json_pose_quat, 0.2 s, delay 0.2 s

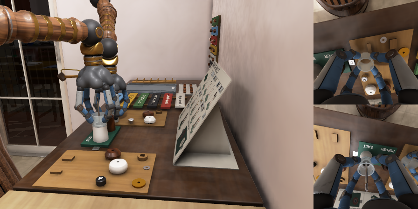R 564 -45 105, 1 0 -100, 57 82 0, 49, tips 0 -33 179, 34 0 179, 0 35 180, -34 0 179. L 552 155 42, 0 0 -100, -58 82 0, 48, tips 0 33 179, 34 0 179, 0 -34 180, -34 0 180. Base. Camera 863 -802 390, -11 95 -30, 99 11 -1
{"right": {"position": [0.564, -0.045, 0.105], "rotation": [0.004, 0.300, 0.954, 0.001], "gripper": 0.049, "thumb": [0.000, -0.033, 0.179], "index": [0.034, 0.000, 0.179], "middle": [0.000, 0.035, 0.180], "ring": [-0.034, 0.000, 0.179]}, "left": {"position": [0.552, 0.155, 0.042], "rotation": [0.000, 0.302, -0.953, -0.001], "gripper": 0.048, "thumb": [0.000, 0.033, 0.179], "index": [0.034, 0.000, 0.179], "middle": [0.000, -0.034, 0.180], "ring": [-0.034, 0.000, 0.180]}, "base": [0.000, 0.000, 0.000]}

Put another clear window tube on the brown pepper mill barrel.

{"right": {"position": [0.564, -0.045, 0.163], "gripper": 0.062, "thumb": [0.000, -0.040, 0.179], "index": [0.042, 0.000, 0.178], "middle": [0.000, 0.042, 0.179], "ring": [-0.040, 0.000, 0.179]}, "left": {"gripper": 0.031, "thumb": [0.000, 0.024, 0.175], "index": [0.022, 0.000, 0.174], "middle": [0.000, -0.021, 0.173], "ring": [-0.021, 0.000, 0.174]}}
